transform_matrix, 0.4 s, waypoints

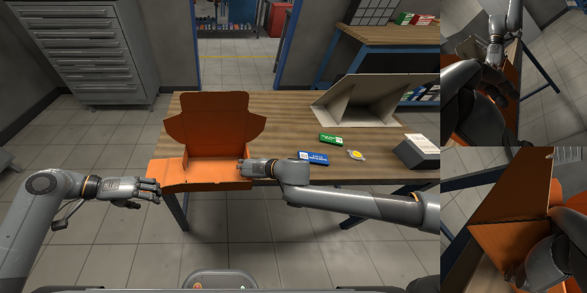R 500 -111 825, 61 -1 -80, 5 100 3, 3, tips 13 38 123, 24 57 123, 6 59 124, -14 60 121. L 340 229 887, 7 -37 -93, -18 91 -38, 58, tips 17 -10 123, 27 -84 125, 6 -84 125, -16 -84 121. Base. Head 0 49. Camera 128 0 1391, 66 0 -75, 0 -100 0
right matrix: -0.794 0.048 0.606 0.500 0.054 0.999 -0.008 -0.111 -0.605 0.027 -0.796 0.825; gripper: 0.003; thumb: 0.013 0.038 0.123; index: 0.024 0.057 0.123; middle: 0.006 0.059 0.124; ring: -0.014 0.060 0.121
left matrix: -0.982 -0.178 0.067 0.340 -0.191 0.908 -0.373 0.229 0.005 -0.379 -0.926 0.887; gripper: 0.058; thumb: 0.017 -0.010 0.123; index: 0.027 -0.084 0.125; middle: 0.006 -0.084 0.125; ring: -0.016 -0.084 0.121
base: 0.000 0.000 0.000
head: 0.001 0.850

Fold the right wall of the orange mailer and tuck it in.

right matrix: -0.793 0.048 0.607 0.500 0.055 0.998 -0.007 -0.111 -0.606 0.028 -0.795 0.827; gripper: 0.007; thumb: 0.013 0.036 0.124; index: 0.024 0.059 0.124; middle: 0.006 0.062 0.124; ring: -0.014 0.063 0.121
left matrix: -0.982 -0.179 0.067 0.341 -0.191 0.908 -0.373 0.229 0.006 -0.379 -0.926 0.887; gripper: 0.057; middle: 0.006 -0.084 0.124
